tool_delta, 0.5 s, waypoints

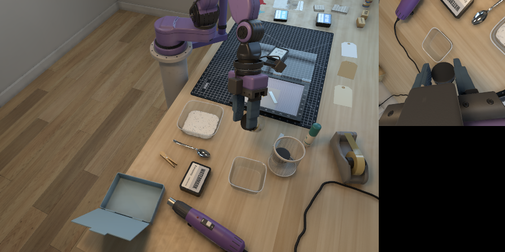R 116 509 412, -2 88 -47, -48 40 78, 44. Camera 683, -5 79 61, 100 6 0

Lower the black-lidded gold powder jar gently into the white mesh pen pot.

R472456490509530469490
